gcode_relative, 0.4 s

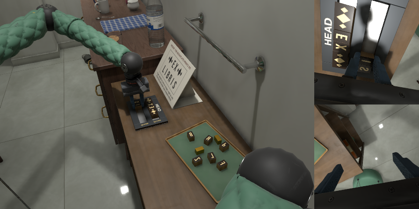R 870 -175 219, 0 0 -100, 0 -100 0, 110. L 610 480 31, 0 0 -100, -96 -29 0, 29. Camera 740 -351 711, -4 77 -64, 100 0 -7

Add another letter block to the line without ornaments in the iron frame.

T1 G91 G1 X0.2 Y0.2 Z-0.2
T2 G91 G1 X0.1 Y0.6 Z3.6 A0.0 B0.0 C0.0 S43.7
